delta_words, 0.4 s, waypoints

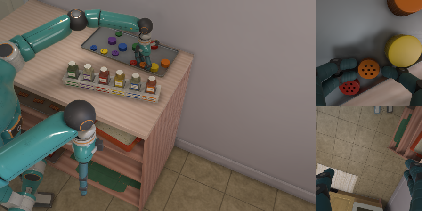R -134 797 440, 0 100 0, 5 0 100, 126, tips 0 -75 146, 12 74 147, -12 74 147. L 10 1062 1172, 1 100 -1, 48 -2 -88, 39, tips 0 29 129, 12 -28 130, -12 -28 130. Base. Camera 1947, 6 76 65, 100 -8 0

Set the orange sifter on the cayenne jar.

R right 1 L down 3 tipaway 0 close 11t500494500i500505500m500505500 B500500500
